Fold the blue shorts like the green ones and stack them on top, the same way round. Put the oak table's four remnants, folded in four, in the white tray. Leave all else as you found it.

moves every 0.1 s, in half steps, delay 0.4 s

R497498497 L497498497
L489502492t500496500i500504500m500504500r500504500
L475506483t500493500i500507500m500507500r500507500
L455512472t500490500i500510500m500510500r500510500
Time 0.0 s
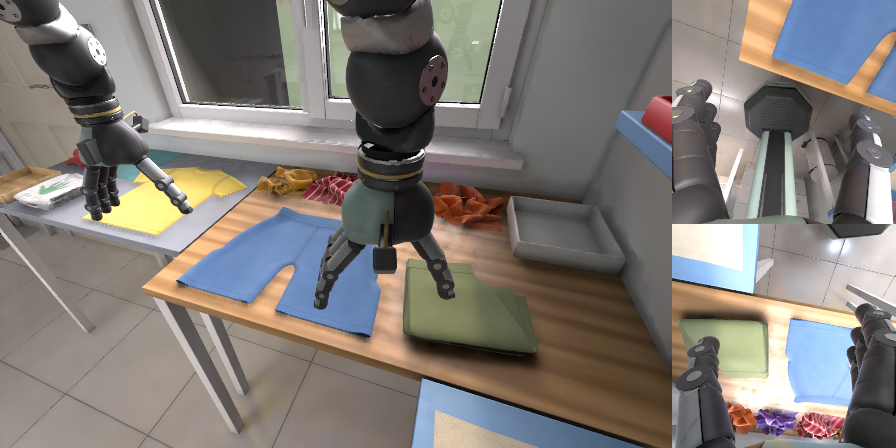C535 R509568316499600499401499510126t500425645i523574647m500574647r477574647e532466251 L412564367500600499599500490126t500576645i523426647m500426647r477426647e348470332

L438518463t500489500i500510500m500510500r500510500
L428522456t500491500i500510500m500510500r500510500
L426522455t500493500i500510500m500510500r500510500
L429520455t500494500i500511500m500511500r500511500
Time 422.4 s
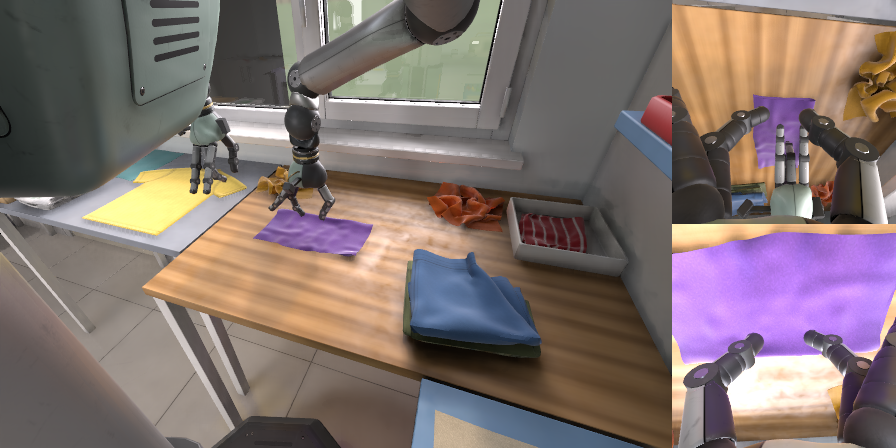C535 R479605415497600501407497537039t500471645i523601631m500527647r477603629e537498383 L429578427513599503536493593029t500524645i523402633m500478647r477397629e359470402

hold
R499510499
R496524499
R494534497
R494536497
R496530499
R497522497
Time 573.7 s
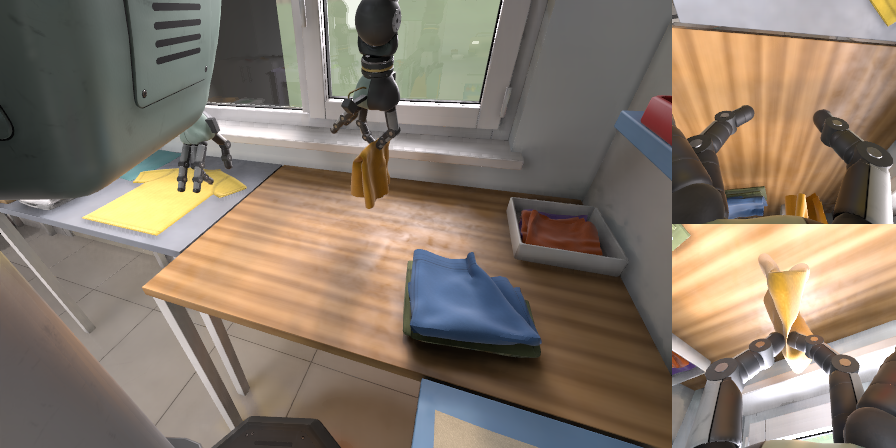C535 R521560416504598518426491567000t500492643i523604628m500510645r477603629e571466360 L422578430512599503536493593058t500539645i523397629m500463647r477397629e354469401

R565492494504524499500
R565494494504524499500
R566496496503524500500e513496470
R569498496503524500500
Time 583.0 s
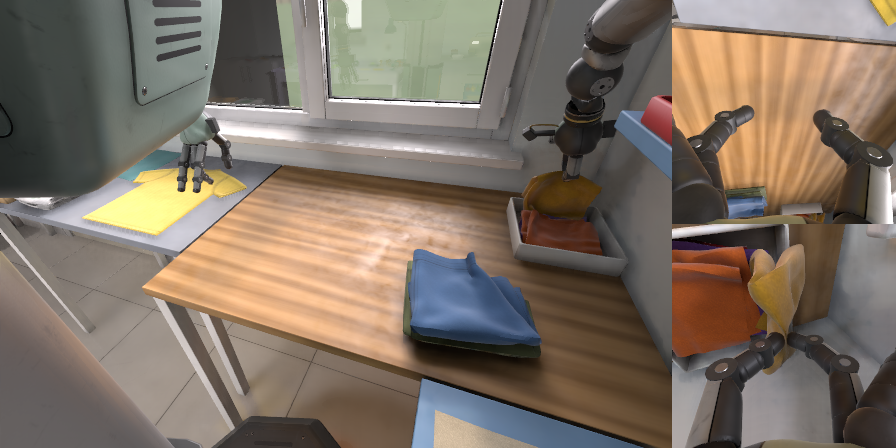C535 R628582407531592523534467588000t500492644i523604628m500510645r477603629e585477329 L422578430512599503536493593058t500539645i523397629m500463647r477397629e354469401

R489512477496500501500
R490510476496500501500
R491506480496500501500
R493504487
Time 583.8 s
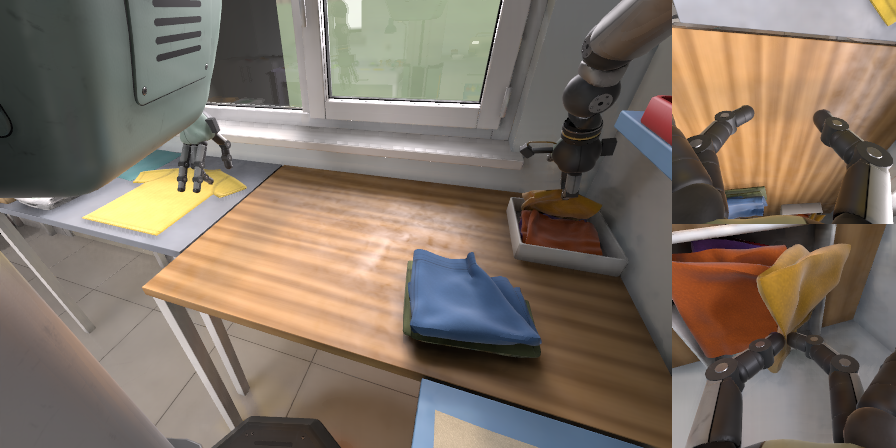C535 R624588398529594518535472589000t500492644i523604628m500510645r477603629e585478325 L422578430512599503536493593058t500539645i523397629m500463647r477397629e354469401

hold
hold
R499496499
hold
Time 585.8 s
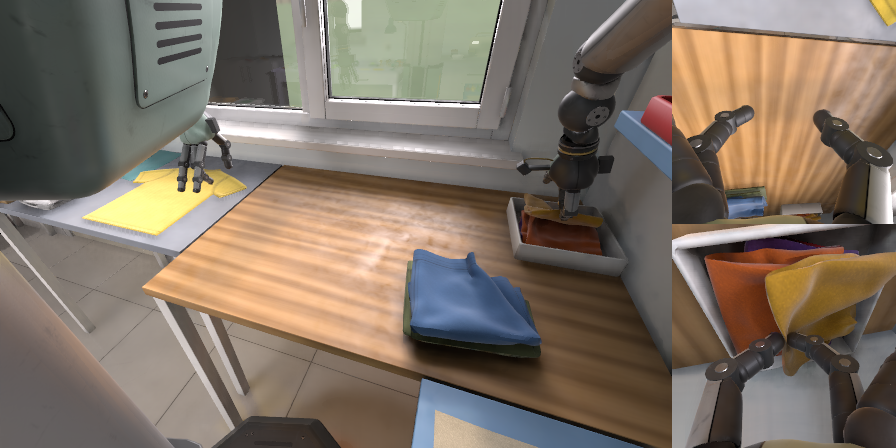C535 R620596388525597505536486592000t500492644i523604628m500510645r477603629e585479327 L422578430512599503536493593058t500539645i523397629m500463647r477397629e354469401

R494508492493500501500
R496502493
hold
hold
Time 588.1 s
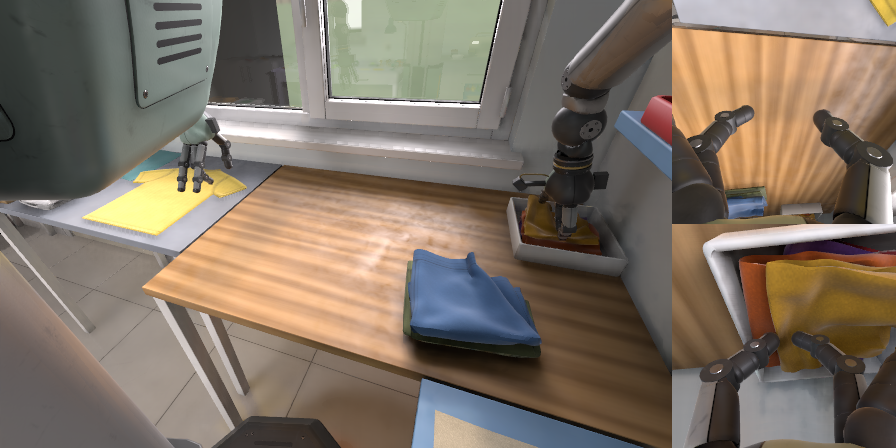C535 R617602382522598495536497593014t500485644i523604628m500517646r477603629e583482332 L422578430512599503536493593058t500539645i523397629m500463647r477397629e354469401

hold
R496494499
R496490499
R497484497
R497480497
R499478499
R499476501
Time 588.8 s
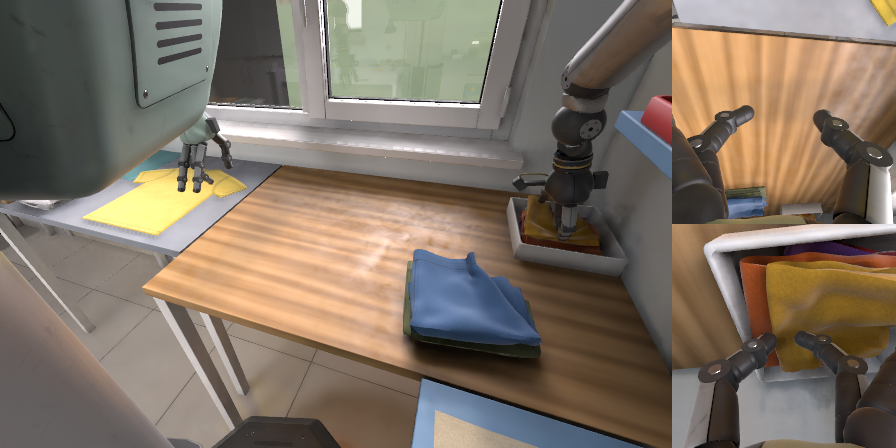C535 R617602382522598495536497593016t500484645i523604628m500518646r477603629e583482332 L422578430512599503536493593058t500539645i523397629m500463647r477397629e354469401

R499474504
R500472506
R500474508
R501476513
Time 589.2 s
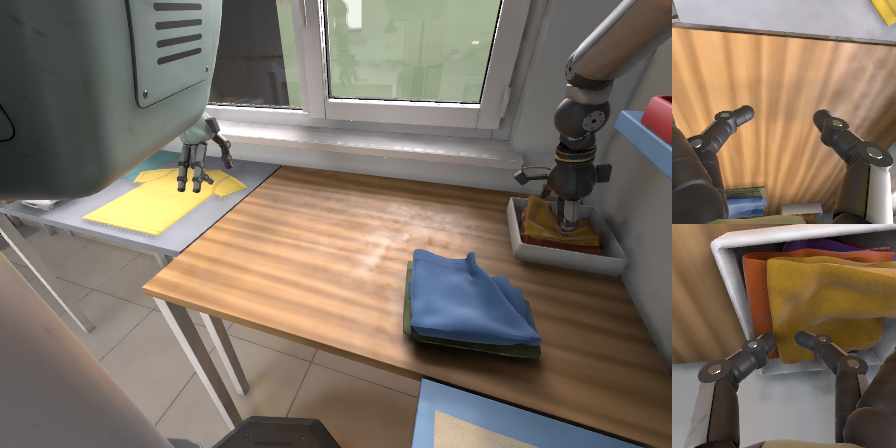C535 R617598382522598495536496593016t500484645i523604628m500518646r477603629e584480330 L422578430512599503536493593058t500539645i523397629m500463647r477397629e354469401

R503478517500500497500
R504480521501500496500
R503484525501500496500
R501484530501500496500
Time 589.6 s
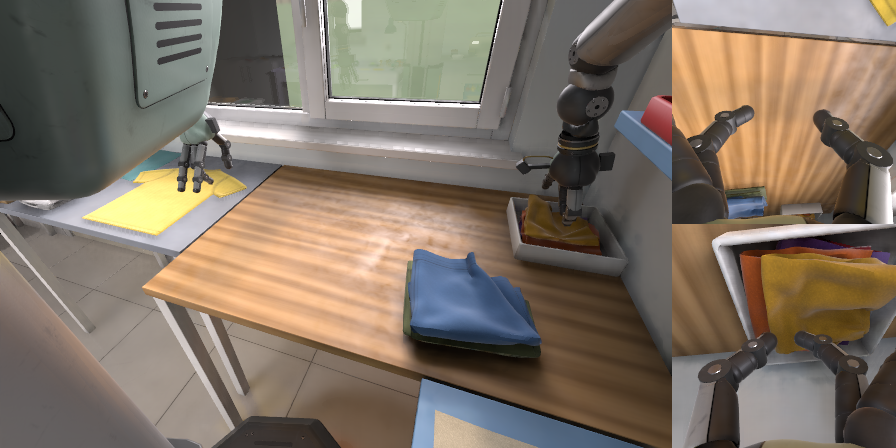C535 R617593384522598495536496593016t500484645i523604628m500518646r477603629e584479329 L422578430512599503536493593058t500539645i523397629m500463647r477397629e354469401

R501486527
R501492518503502497500
R500494508
hold
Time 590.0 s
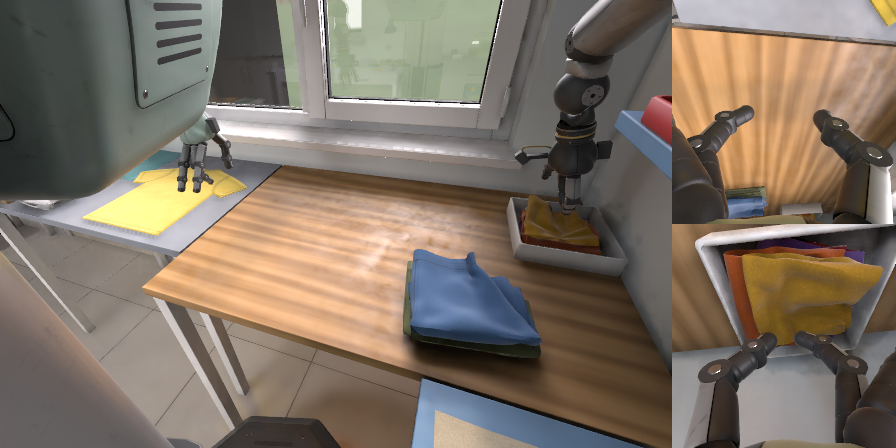C535 R618589390524597496536495593016t500484645i523604628m500518646r477603629e584478332 L422578430512599503536493593058t500539645i523397629m500463647r477397629e354469401

hold
R497498497
hold
hold
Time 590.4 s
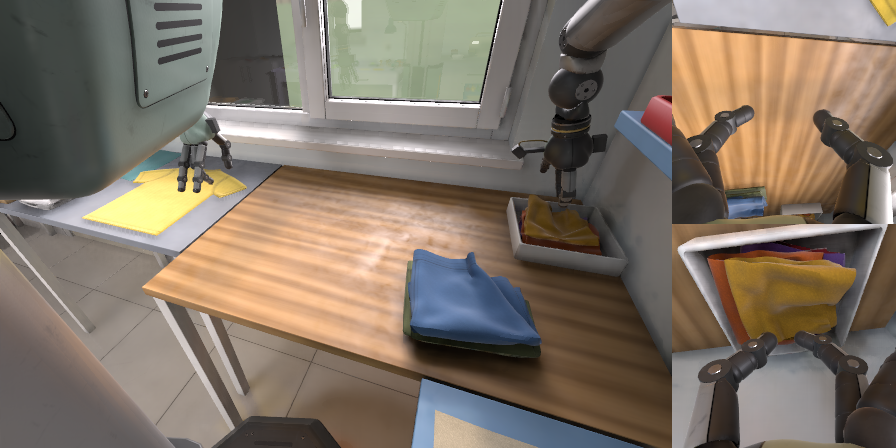C535 R619588394525597497537493593016t500484645i523604628m500518646r477603629e583478335 L422578430512599503536493593058t500539645i523397629m500463647r477397629e354469401

R493494504500498500500
R490488510500496500500
R486484517503494500500
R482480521506494500500
R482478524506494500500
R482478524504494499500
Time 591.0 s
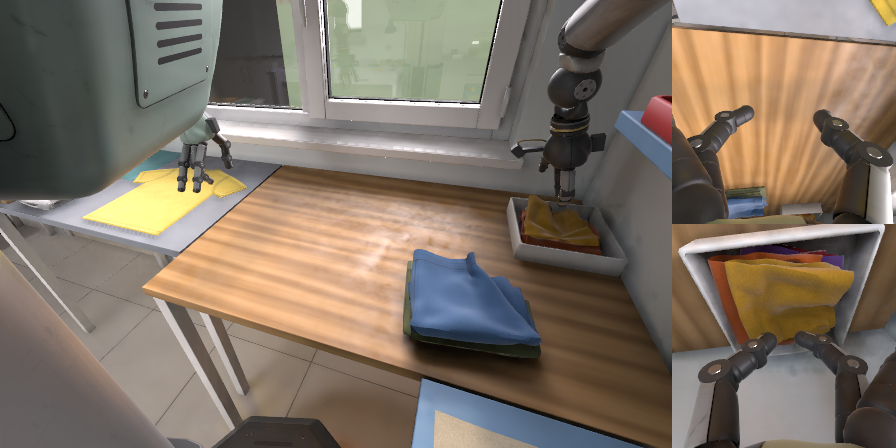C535 R618588394525597497536493593016t500484645i523604628m500518646r477603629e583478335 L422578430512599503536493593058t500539645i523397629m500463647r477397629e354469401

R483484520503496500500e496494513
R487488513503498500500e497494511
R493492507e497498508
Re497500508
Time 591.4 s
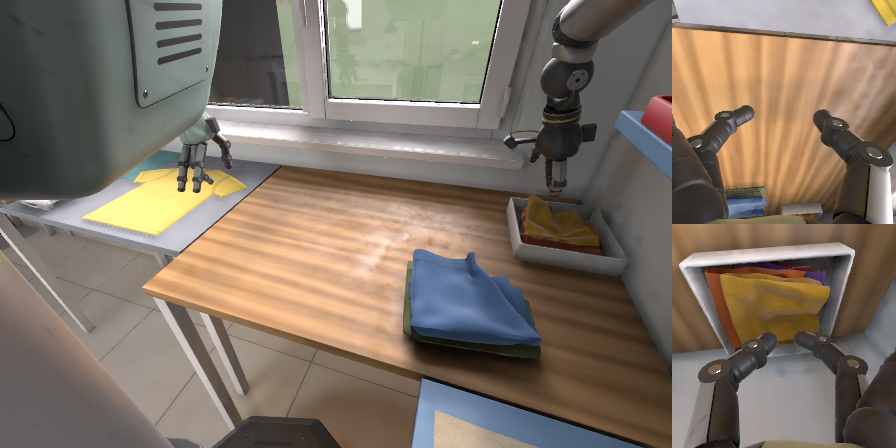C535 R615584400525597502532490594016t500484645i523604628m500518646r477603629e583477335 L422578430512599503536493593058t500539645i523397629m500463647r477397629e354469401

R497496497
hold
R496496499500498500500t500496500i500499501r500500499 Lt500502500m500498500
R487494501500496500500t500493500m500504500 L497494497499500499500t500505500m500495500
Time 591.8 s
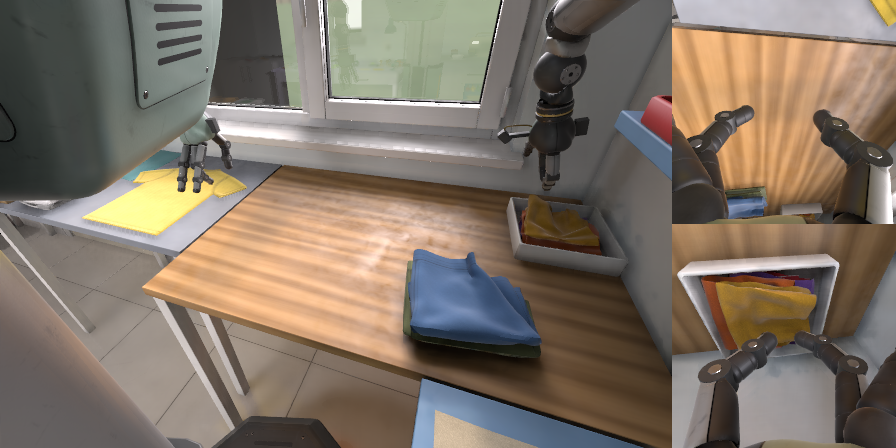C535 R613582403526597503530489595016t500484645i523604628m500518646r477603629e583476336 L422578430512599503536493593058t500539645i523397629m500463647r477397629e354470401

R473490504500494500500t500490500m500507500 L494488494499500496500t500509500m500492500
R458486509503492500500t500489500m500510500r500502498 L491482492499502493500t500511500m500490500
R446482509503490500500t500488500m500511500r500502498 L491480489497502492500t500512500m500489500
R441482509501488501500t500487500m500512500 L491478486497500492500t500512500m500488500
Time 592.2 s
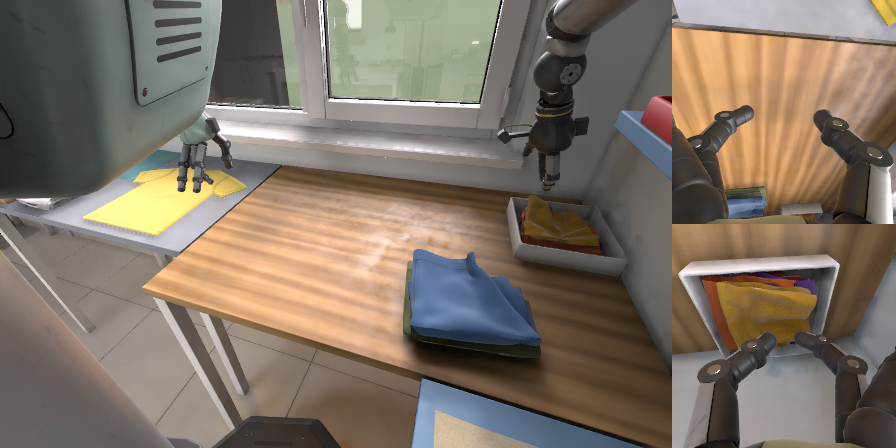C535 R613582403525597504529489595018t500483645i523603628m500518646r477602630e583476336 L422578430512599503536493593060t500539645i523397629m500462647r477397629e354469401

R438484509501486501500t500487500m500512500 L491476486497500492500t500513500m500488500
R436484507503486500500t500487500m500512500 L490476484496500490500t500513500m500488500
R436484507503486500500t500487500m500512500r500502498 L490476484496500490500t500512500m500488500
R436486504501488501500t500487500m500512500 L489474483496500490500t500511500m500489500
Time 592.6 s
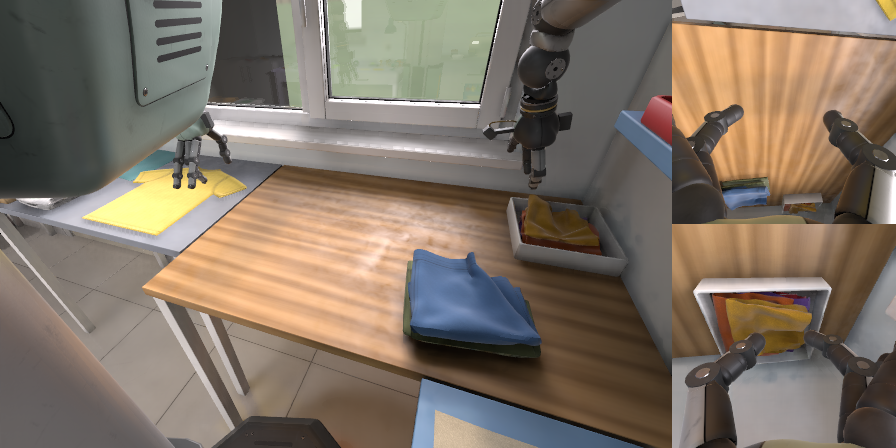C535 R603579405525597507523487597041t500470645i523603629m500529647r477599632e583475334 L421575428517599501536493593083t500551645i523397629m500450647r477397629e350468399

R435486503501486501500t500488500m500511500 L489472483496500490500t500510500m500489500
R434486502501484501500t500488500m500511500r500505495e497492511 L489472480496500490500t500509500
R432488500501484501500t500488500m500511500 L489470477496500490500
R428488499500486503500t500487500m500512500 L487470476496500490500t500503499
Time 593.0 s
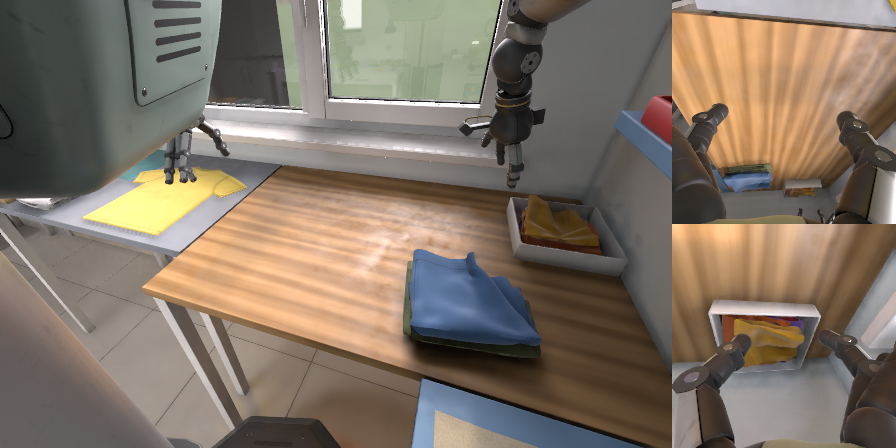C535 R590576407523597511513486598070t500456645i523603629m500543647r477598633e584474333 L420570425524597498535493593112t500565646i523397629m500435647r477397629e343467396

R426488494500486503500t500487500m500512500 L487470476496500490500
R428488493501484501500t500488500m500512500 L487470476496500490500
R429490492501484501500t500490500m500511500 L486468475496500490500
R428490490500484503500t500495501 L487468473496500490500
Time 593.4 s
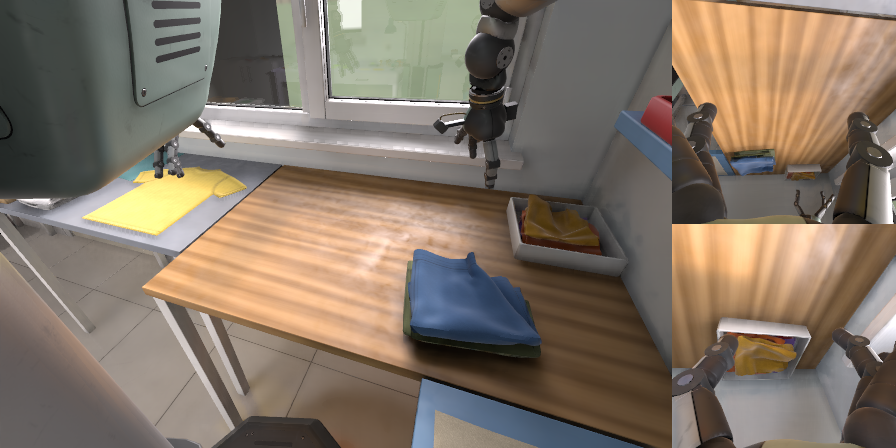C535 R575574408521597514502485599097t500442646i523603629m500557647r477598633e584473334 L418563421531595496535493594126t500575645i523397629m500426647r477397629e336465392

R429490489500484503500t500494499m500503500 L487470473497500489500
R432490489503486503500 L487472473496500487500
R432492489503486503500e493494521 L486472475494500489500
R434494487501488501500 L487474473496502490500
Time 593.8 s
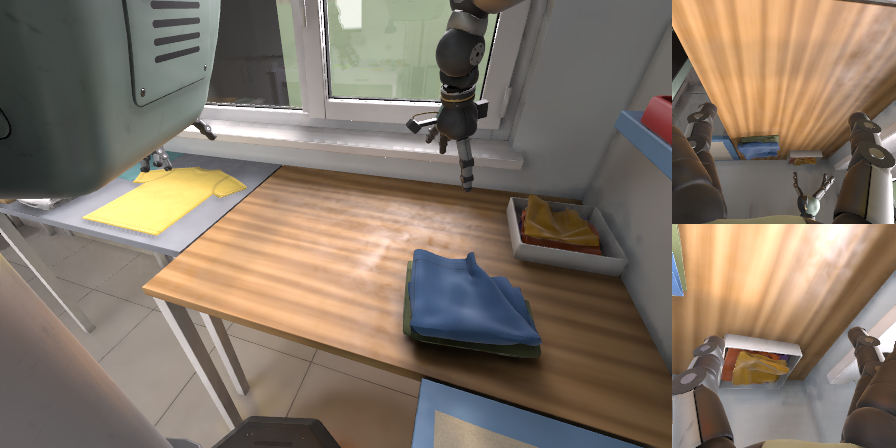C535 R560572407518597517491484598126t500429646i523603629m500573647r477598633e583473336 L415557416538592493534493594126t500575645i523397629m500426647r477397629e328464386

R436492487501490501500 L489476475496502490500
R438494486501490501500 L489476475496500490500
R441494486503490500500 L490474473496500490500
R441494483504490501500 L489476472496500490500
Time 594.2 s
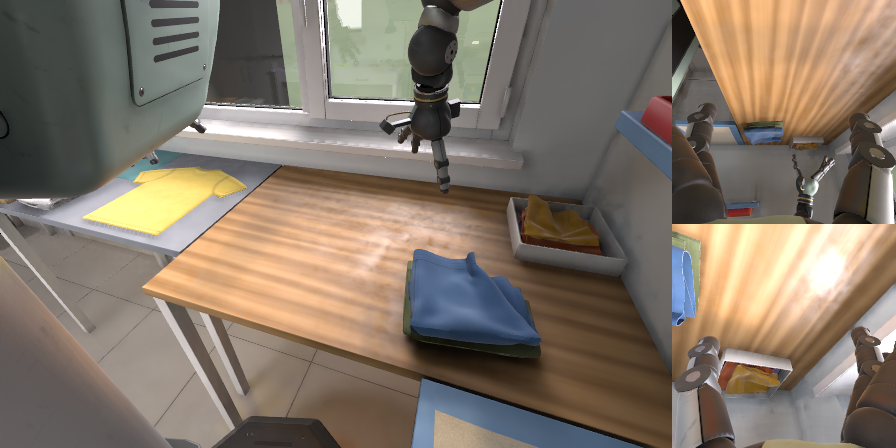C535 R545570405514597520480483596126t500425645i523603629m500574647r477598633e582473340 L413551411545589490533494594126t500575645i523397629m500426647r477397629e321464379

R441494483503490503500 L487478470496500487500
R442494485501492501500 L489478472496500487500
R443494483501492501500 L489478472496500490500
R453496485501492501500 L490482479496500493500
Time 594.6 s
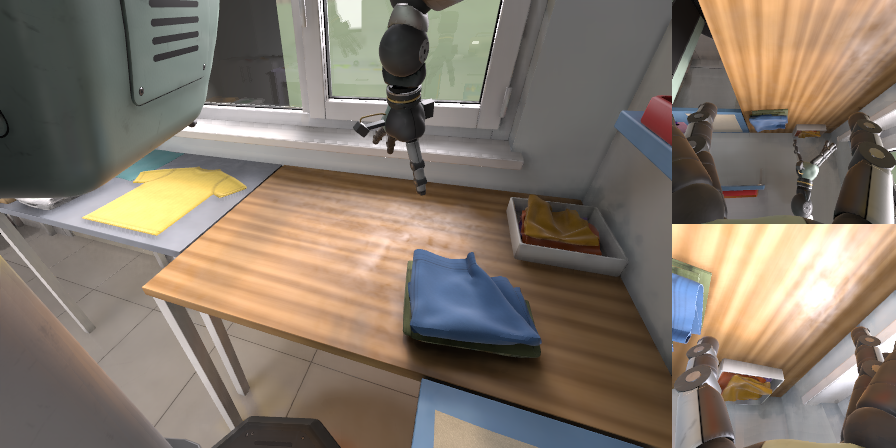C535 R531569402512597523473481594126t500424645i523603629m500574647r477598633e579473345 L411545405551585487533494594126t500575645i523397629m500426647r477397629e315464373

R467498487503494500500e487498524 L494488483497500494500
R484500493 L499494490e493494493
hold
hold
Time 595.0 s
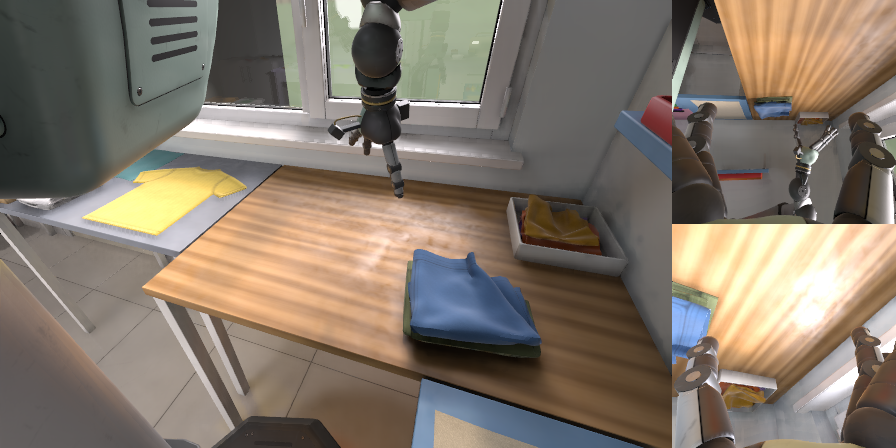C535 R519568399509596525467479592126t500424645i523603629m500574647r477598633e576474352 L408541400558580485532494594126t500575645i523397629m500426647r477397629e309465365

L500500497
hold
hold
hold
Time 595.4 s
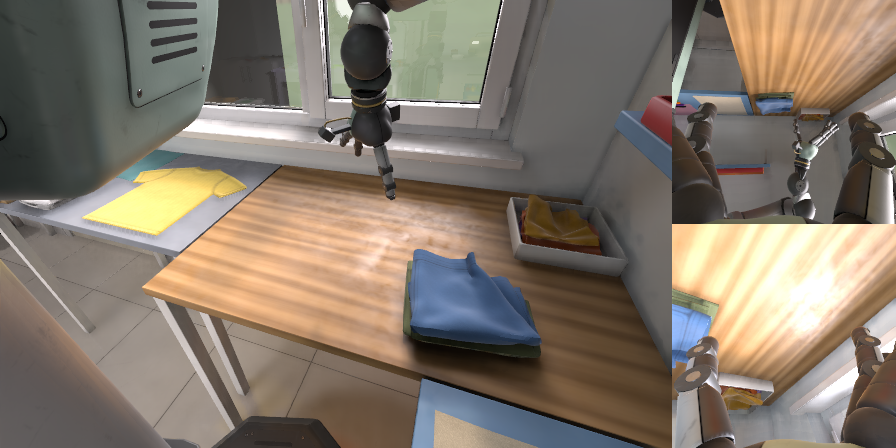C535 R515568398508596526466478591126t500424645i523603629m500574647r477598633e574474355 L408540398560579485532494595126t500575645i523397629m500426647r477397629e307465362

R503500497
hold
hold
hold
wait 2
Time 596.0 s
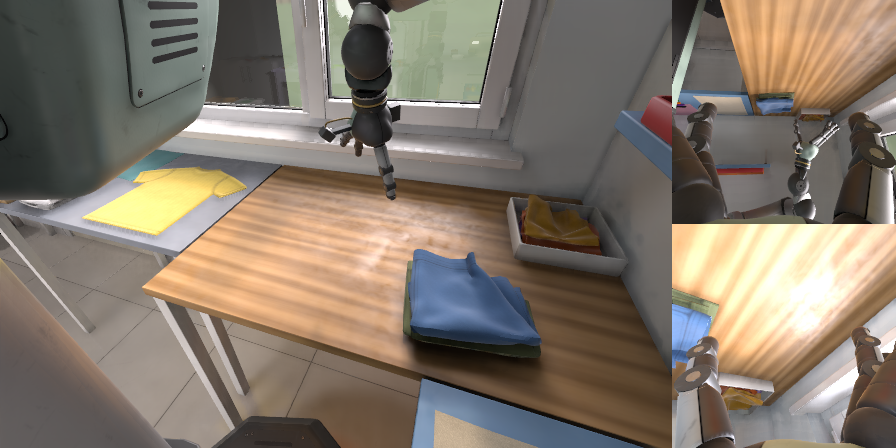C535 R516568398508596526466478591126t500424645i523603629m500574647r477598633e574474355 L408540398560579484532494594126t500575645i523397629m500426647r477397629e307465362

hold
hold
hold
hold
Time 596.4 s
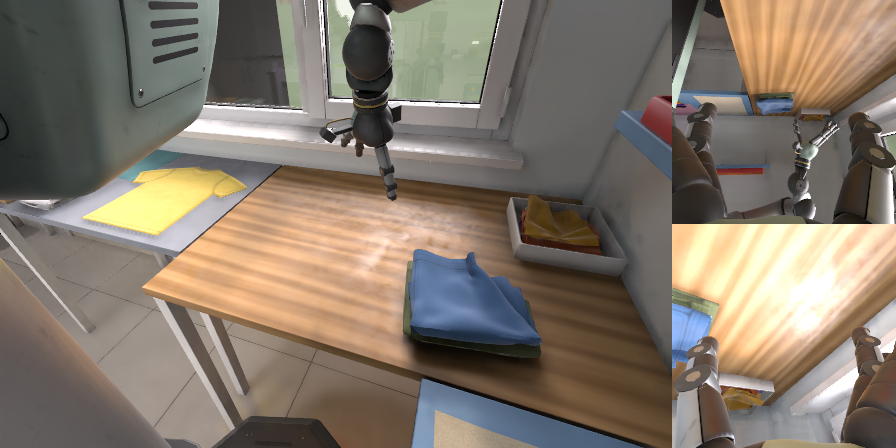C535 R516568398508596526466478591126t500424645i523603629m500574647r477598633e574474355 L408540398560579484532494594126t500575645i523397629m500426647r477397629e307465362

hold
hold
hold
hold
